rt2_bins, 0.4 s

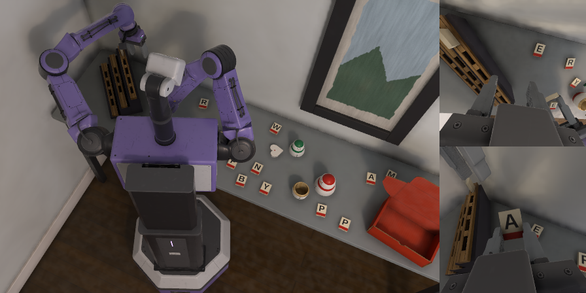R 450 75 178, 84 23 -49, 26 -97 0, 35. L 559 168 230, -1 -14 -99, -36 -92 14, 52. Base. Camera -619 -165 1595, 48 -1 -88, 2 -100 2

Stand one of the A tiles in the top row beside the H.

0 128 128 128 128 128 128 255 104 98 134 145 151 182 114 128 128 128
